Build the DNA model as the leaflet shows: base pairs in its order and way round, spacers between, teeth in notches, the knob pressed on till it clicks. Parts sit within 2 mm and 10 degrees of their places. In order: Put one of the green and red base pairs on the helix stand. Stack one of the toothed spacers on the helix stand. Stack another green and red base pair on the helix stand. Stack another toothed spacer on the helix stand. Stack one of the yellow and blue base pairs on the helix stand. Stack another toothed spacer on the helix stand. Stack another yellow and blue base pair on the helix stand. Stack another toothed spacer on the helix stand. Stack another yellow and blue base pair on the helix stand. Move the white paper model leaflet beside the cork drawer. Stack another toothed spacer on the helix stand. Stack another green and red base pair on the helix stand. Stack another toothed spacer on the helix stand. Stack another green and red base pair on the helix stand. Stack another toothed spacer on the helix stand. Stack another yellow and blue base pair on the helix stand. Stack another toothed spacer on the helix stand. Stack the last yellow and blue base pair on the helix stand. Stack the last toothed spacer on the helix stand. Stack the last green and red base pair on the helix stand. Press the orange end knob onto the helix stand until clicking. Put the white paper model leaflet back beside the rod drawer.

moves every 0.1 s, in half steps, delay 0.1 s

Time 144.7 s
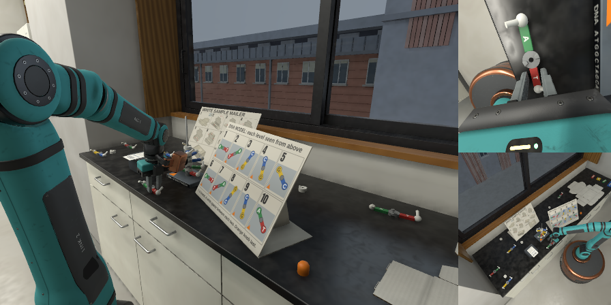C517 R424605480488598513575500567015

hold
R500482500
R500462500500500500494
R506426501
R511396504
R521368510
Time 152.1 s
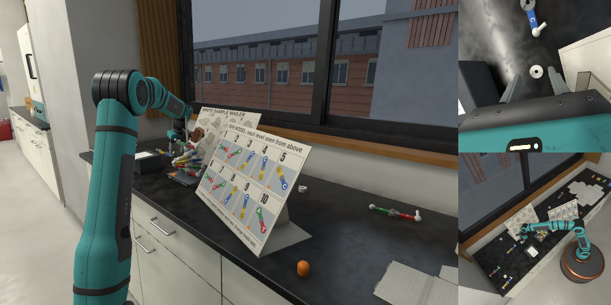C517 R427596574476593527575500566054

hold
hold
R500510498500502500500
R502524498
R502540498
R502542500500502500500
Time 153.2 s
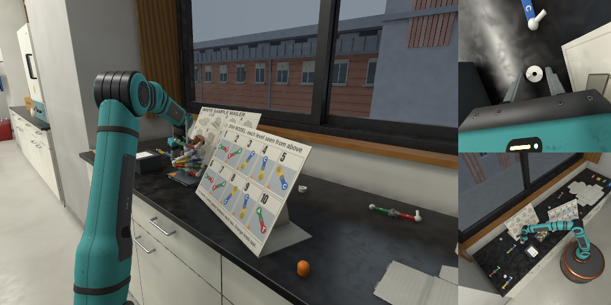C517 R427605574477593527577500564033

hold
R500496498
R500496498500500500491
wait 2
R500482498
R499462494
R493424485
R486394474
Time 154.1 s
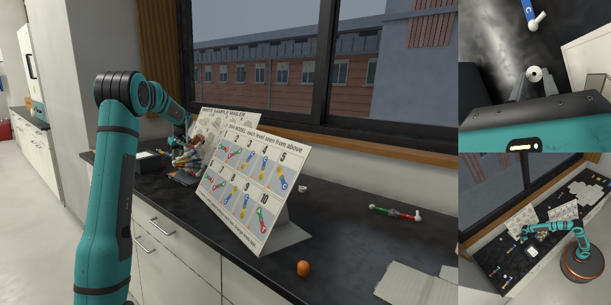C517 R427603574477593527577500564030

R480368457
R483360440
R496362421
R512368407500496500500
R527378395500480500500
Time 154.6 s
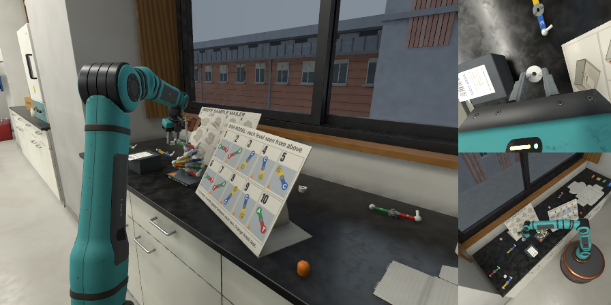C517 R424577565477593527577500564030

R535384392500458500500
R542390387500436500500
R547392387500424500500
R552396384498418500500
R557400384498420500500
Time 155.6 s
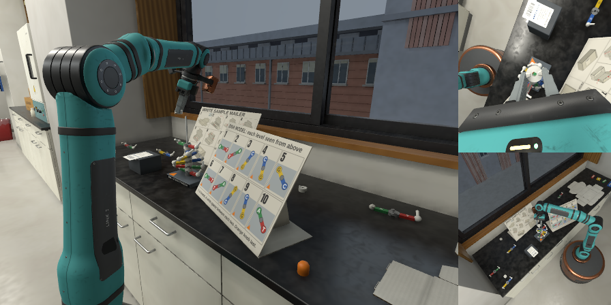C517 R446533518464593505513499599030

R532504472
R515506485
hold
hold
hold
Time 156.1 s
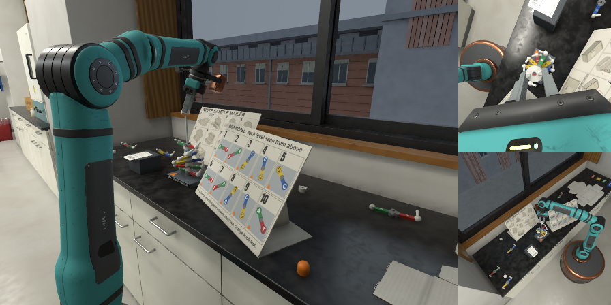C517 R453533512464593504512500599030

hold
R499506497
R501516498
R501526498
R501534498501500498500
R499554497
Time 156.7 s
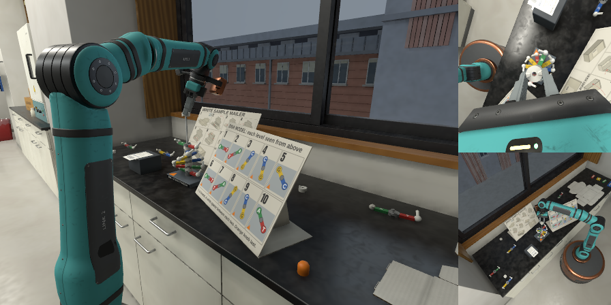C517 R454537512464593504512500599030

R499578495
R499600497
R499606497
R501596498
R500576496
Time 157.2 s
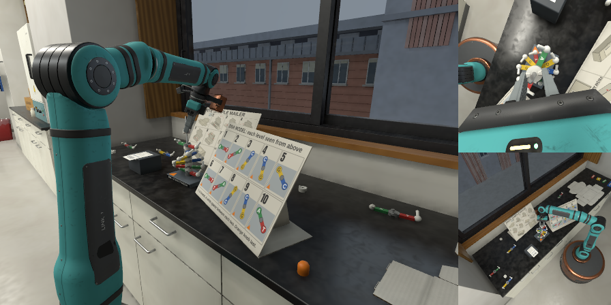C517 R453556512464593504512500599030

R500550496
R499528497
R499512497
hold
hold
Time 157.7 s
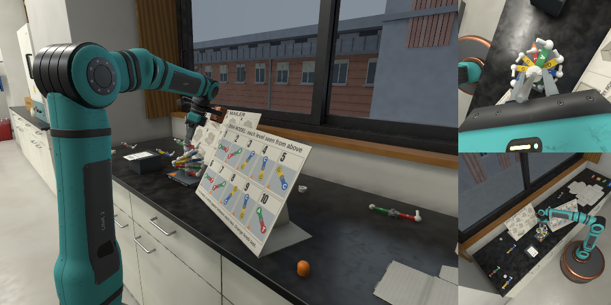C517 R453565512465593505512500599030

R499498497500500500516
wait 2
R499494497
R499482497
R502464497
R514428496
R531398495
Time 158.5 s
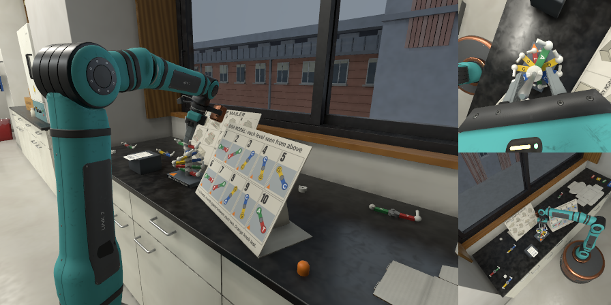C517 R454562512465593505512500599046

R561380491
R589382486
R614398477
R628418469500498500500
R637440453499490497500
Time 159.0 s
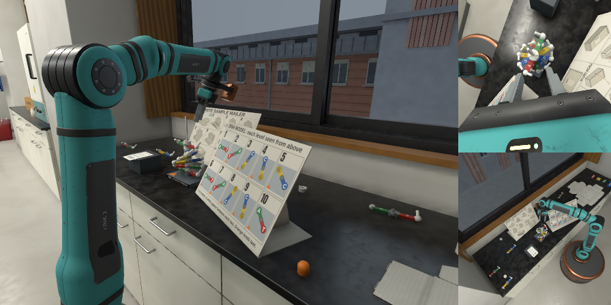C517 R467540510465593505512499599046

R643458443498480495500
R646472433498464487500
R649480428499448483500
R648486424503432477500
R648490423504422476500
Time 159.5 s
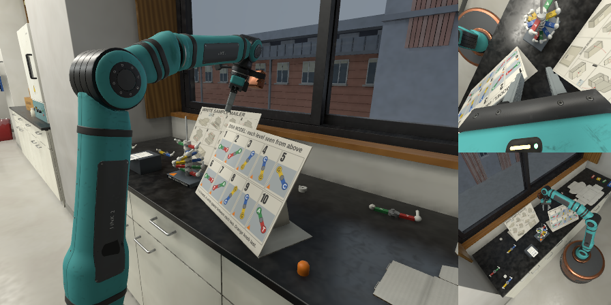C517 R498531498470595499494499600046

R646494421508418477500
R646498420508418480500
R647504421510418483500
R646514422511418485492
R646526424510416487500
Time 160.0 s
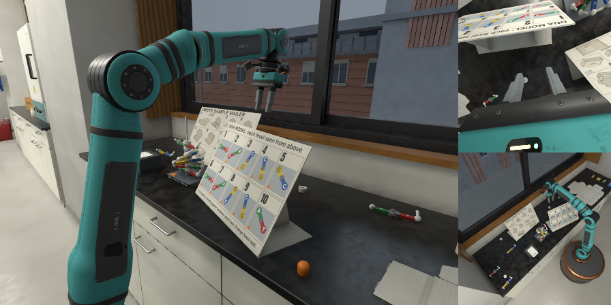C517 R530530482488599492439499579046

R644534425510416491500
R643544429507418493500
R639554430504418496500
R635568434502418496500
R630578438499418498500
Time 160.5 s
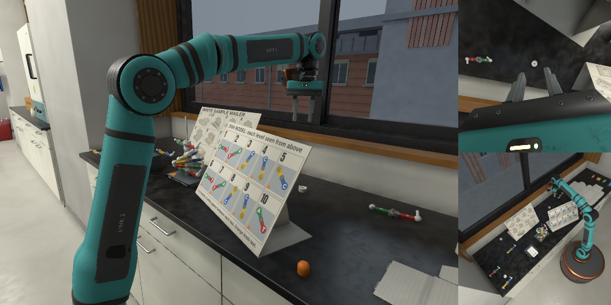C517 R562538466498600495404499528038

R626588442497418499500
R621596445493418497500
R615606450492418497500
R608612451490418494500
R603616455488418493500
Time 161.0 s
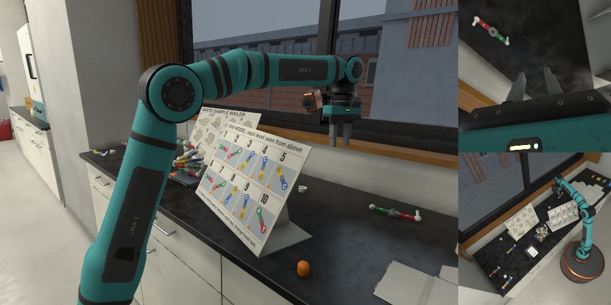C517 R589557454502600493405500467038

R604618455489422490500
R601616458490434492500
R596614460492450492500
R583600466496470494500
R568584471497484497500
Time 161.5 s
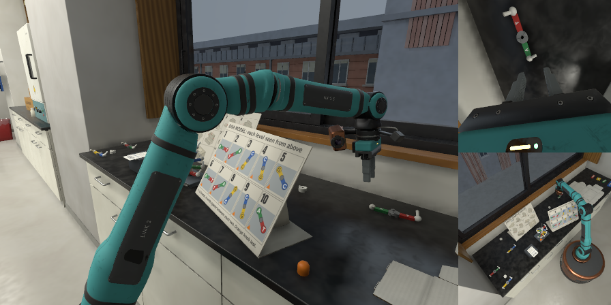C517 R614585444512599490438500422038

R546560481
R526540489
R509520495501500498500
hold
hold
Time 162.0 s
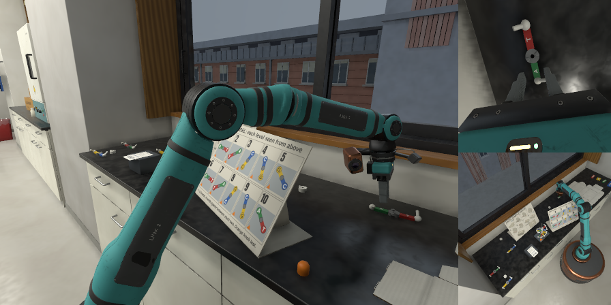C517 R622596440514599490441500419038

hold
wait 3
R497496503
hold
hold
R497496501
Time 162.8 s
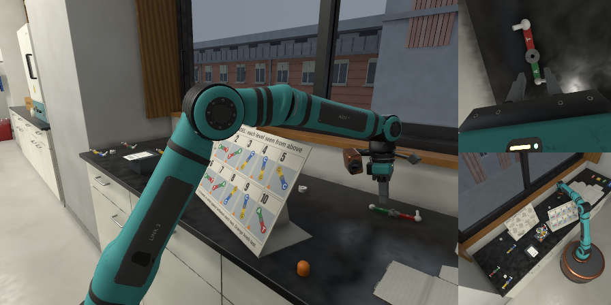C517 R622596441514599490441500419038

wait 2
R498510499
R499524497
R500540496500502500500
R501542496
R499532497
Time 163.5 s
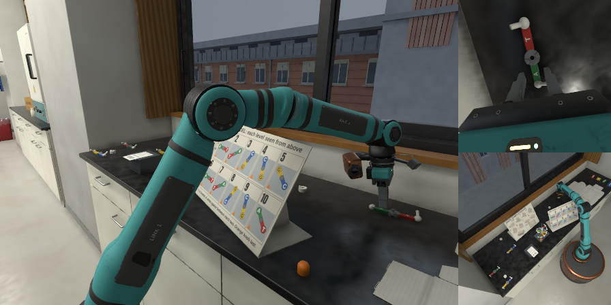C517 R623601440514599490441500419038

R498520499500500500472
hold
R497500501
R497498501
hold
R497498501500500500494
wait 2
R496484500
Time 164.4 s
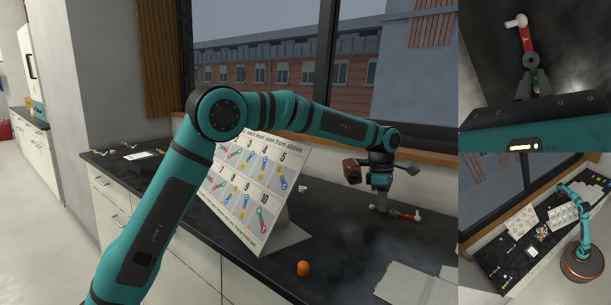C517 R623605440514599490440500420015

R490466505
R469440518
R445422536
R418410556499506497500
R400410569500512500500
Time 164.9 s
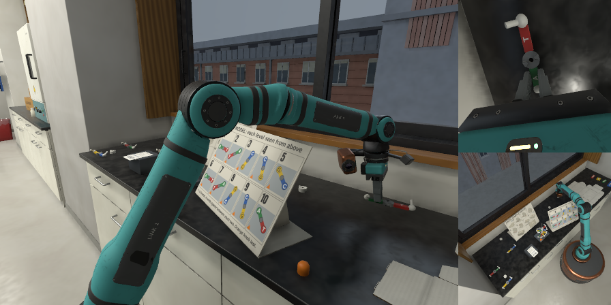C517 R617595444514599490440500420015

R389412576500528500500
R386416578500544500500
R383420580500560500500
R381420579500570500500
R381422578502576502500
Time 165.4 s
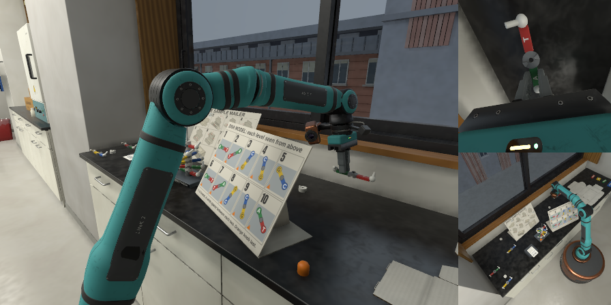C517 R593577460511598486420500440015

R380418576502580502500
R380418572502580502500
R379418571500580502500
R377416566500580500500
R377416563501580502500
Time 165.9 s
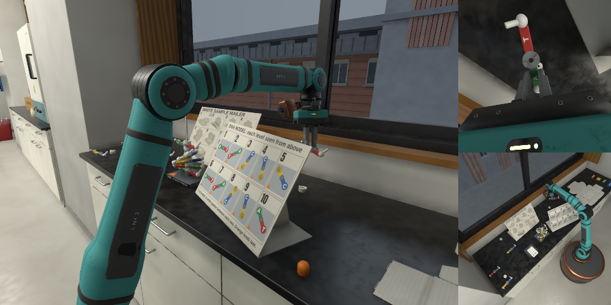C517 R567559477501598483400500496015

R377412560500580500500
R375412557501580502500
R373414555501580501500
R369420551502580501500
R365426549502578501500
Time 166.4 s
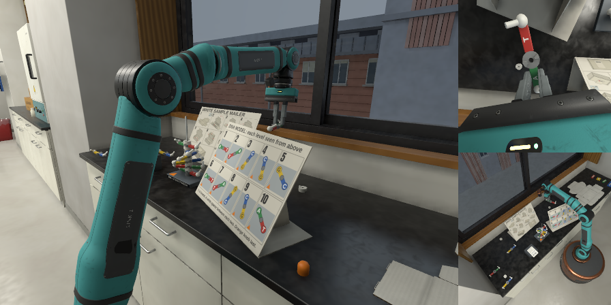C517 R540541490491599485415500553015

R360432546499578502500
R354442544499580502500
R352450541500580502500
R349460539502580500500
R347466536502578500500
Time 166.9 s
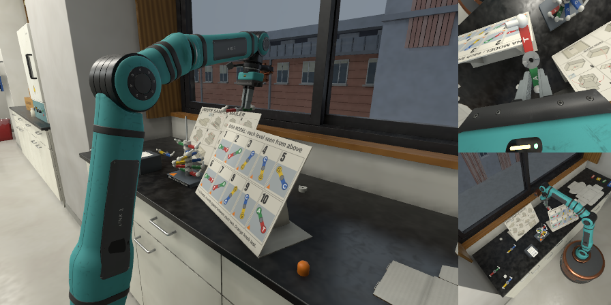C517 R509528500485598492460501592015

R344474534502574502500
R344482531501568502500
R346496532501552502500
R355508530501536502500
R378526524501520502500
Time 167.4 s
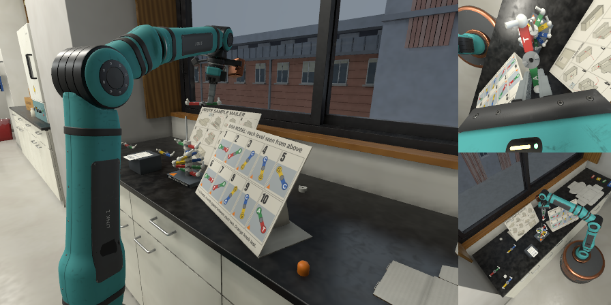C517 R472525508484599501511500599015

R409540516
R448544509
R475536505
R492522499
hold
